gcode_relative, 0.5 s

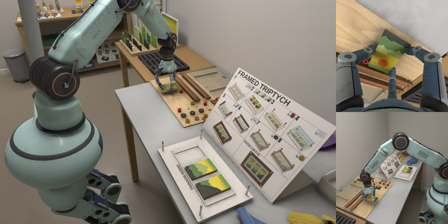R 494 242 845, 0 0 -100, 4 100 0, 70, tips 0 -47 147, 35 22 146, -34 22 147. Base. Camera 22 -776 1478, 34 73 -59, 91 -42 -1

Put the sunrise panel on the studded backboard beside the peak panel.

G91 G1 X-45.5 Y-93.3 Z37.9 A0.0 B0.0 C0.0 S55.0
